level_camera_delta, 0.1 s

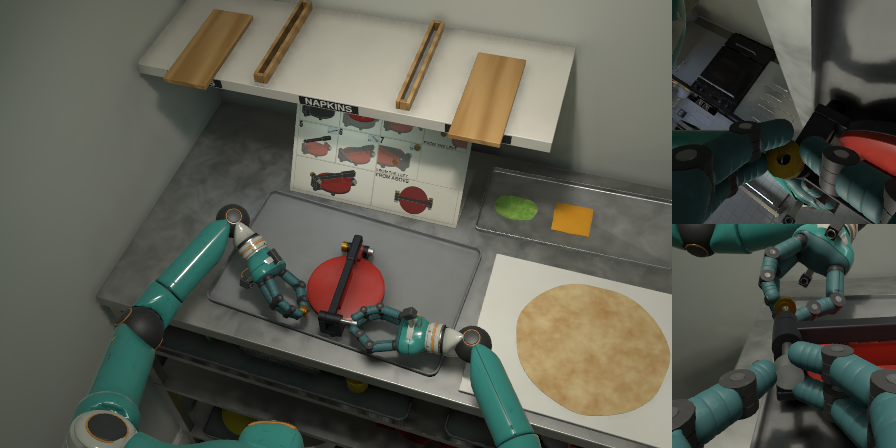R -52 1303 771, -95 12 30, 30 0 95, 6, tips 0 -12 145, 12 11 146, -12 12 146. L -176 1303 813, 57 44 -70, 48 51 72, 11, tips 0 18 145, 12 -3 145, -12 -16 146. Base. Camera 1374, -6 78 62, 100 7 0

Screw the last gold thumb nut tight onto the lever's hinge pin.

R499500500500500500494t500514494i500491497m500487494 L500500500500500500489t500496499i500500500m500506498 B500500500
